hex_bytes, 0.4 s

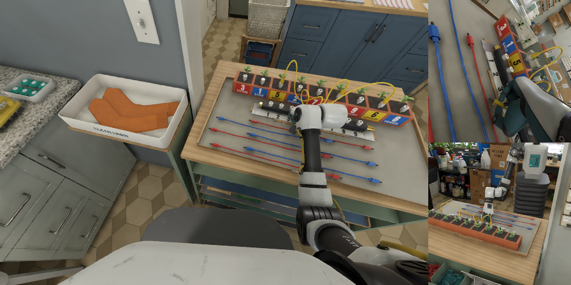R 343 607 462, 25 97 8, -32 0 95, 2, tips 18 34 106, 19 58 107, 6 44 71, -10 41 63, -21 40 57. Base. Head 3 57. Camera 631, 0 85 53, 100 0 0

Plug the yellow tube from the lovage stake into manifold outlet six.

8FC6607538A9805A7FFFF80E8357ED8067DD7EE8018027BE8017FC7E47FB80F7D9800800800800800
